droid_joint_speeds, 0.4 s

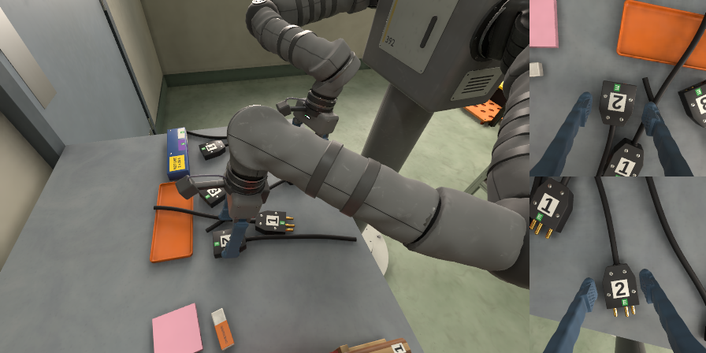R joints 79 4 -92 110 -152 110 51, 404 110 54, 25 8 -97, 32 -95 0, 63. L joints 64 46 -65 97 -150 104 8, 610 263 53, 26 -2 -97, -8 -100 0, 73. Camera 612 532 507, -19 -65 -74, -96 27 1

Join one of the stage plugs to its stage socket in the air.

[0.10, 0.08, -0.15, 0.03, 0.18, -0.28, 0.05, 0.49, -0.07, -0.02, -0.01, -0.04, -0.02, -0.09, 0.03, 0.41]
